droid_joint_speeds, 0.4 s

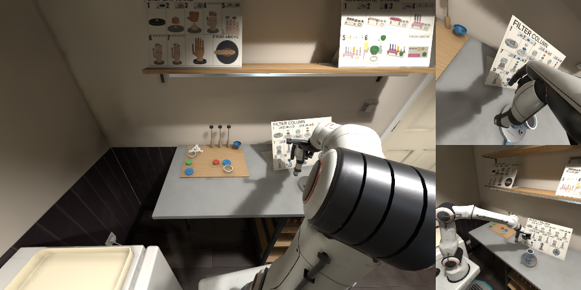R joints 43 2 109 9 40 -42, 520 -348 1037, 0 -1 -100, 91 -42 1, 69, tips 21 2 177, 21 123 178, 9 62 105, -14 57 94, -30 55 84. Torso joints 469. Base. Camera 28 140 1553, 81 -14 -57, -17 -99 0

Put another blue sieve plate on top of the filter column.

[-0.66, -0.04, 0.15, -1.06, -0.27, 1.81, 0.67, 0.001, 0.033, -0.001, 0.001, -0.034, -0.030, 0.000, 0.000, 0.000, 0.000, 0.000, 0.000, 0.000, 0.000, 0.000, 0.000, 0.000, 0.000, 0.000]
